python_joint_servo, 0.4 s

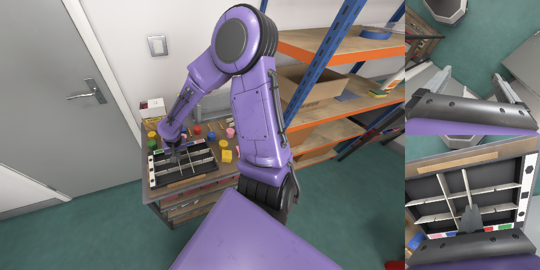R joints 154 15 3 124 -23 -36 65, 423 -267 839, 4 -2 -100, 53 85 0, 2. L joints 165 -14 -38 98 49 -94 -12, 429 402 1100, 0 0 -100, 0 100 0, 94. Torso joints 662. Base. Head -50 47. Camera 101 -62 1379, 44 -53 -73, -77 -64 0
right.servo_j([2.683, 0.259, 0.053, 2.169, -0.397, -0.625, 1.127])
right.gripper.move(0.002)
left.servo_j([2.878, -0.239, -0.669, 1.716, 0.847, -1.640, -0.206])
left.gripper.move(0.094)
torso.move(0.662)
base.move(0.000, 0.000, 0.000)
head.move(-0.881, 0.812)

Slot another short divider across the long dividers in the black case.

right.servo_j([2.656, 0.248, 0.050, 2.171, -0.411, -0.589, 1.125])
right.gripper.move(0.000)
